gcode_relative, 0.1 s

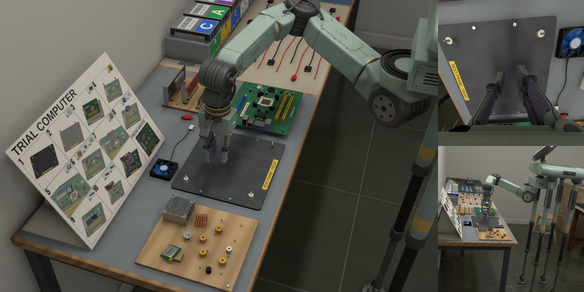R 640 164 53, 1 -1 -100, 100 -8 1, 24. Base. Camera 302 1089 936, 26 -71 -65, -94 -33 -1

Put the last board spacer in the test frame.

G91 G1 X-10.1 Y20.6 Z0.2
